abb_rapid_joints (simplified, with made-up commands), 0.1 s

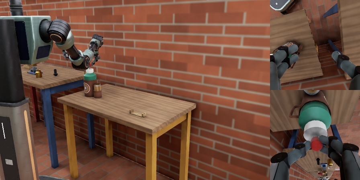R joints 44 -3 74 22 -101 -142, 665 -115 258, 23 42 -88, -88 48 0, 14, tips 0 -15 144, 12 15 146, -12 16 146. L joints 67 -13 44 -5 -110 -121, 676 102 310, 2 -1 -100, 66 75 0, 70, tips 0 44 145, 12 -43 146, -12 -43 146. Torso joints 766. Base. Camera -1116 -999 623, 92 27 -28, 27 -96 -1
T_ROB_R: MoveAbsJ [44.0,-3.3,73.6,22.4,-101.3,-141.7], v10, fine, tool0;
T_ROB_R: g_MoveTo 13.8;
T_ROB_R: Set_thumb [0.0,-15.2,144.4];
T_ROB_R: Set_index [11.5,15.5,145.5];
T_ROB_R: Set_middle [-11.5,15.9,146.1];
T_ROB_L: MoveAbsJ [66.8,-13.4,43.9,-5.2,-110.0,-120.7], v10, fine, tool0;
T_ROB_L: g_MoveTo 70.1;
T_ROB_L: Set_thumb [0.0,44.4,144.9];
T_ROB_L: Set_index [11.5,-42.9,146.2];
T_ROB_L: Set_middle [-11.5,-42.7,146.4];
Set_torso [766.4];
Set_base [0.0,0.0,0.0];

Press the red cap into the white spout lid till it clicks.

T_ROB_R: MoveAbsJ [48.9,-7.1,68.0,12.0,-105.5,-142.0], v500, fine, tool0;
T_ROB_R: g_MoveTo 0.0;
T_ROB_R: Set_thumb [0.0,-1.2,138.3];
T_ROB_R: Set_index [11.5,5.0,141.4];
T_ROB_R: Set_middle [-11.5,3.3,141.3];
T_ROB_L: MoveAbsJ [66.7,-13.4,44.0,-5.1,-110.0,-120.7], v10, fine, tool0;
T_ROB_L: g_MoveTo 70.6;
T_ROB_L: Set_thumb [0.0,43.7,144.9];
T_ROB_L: Set_index [11.5,-42.4,146.2];
T_ROB_L: Set_middle [-11.5,-43.1,146.4];
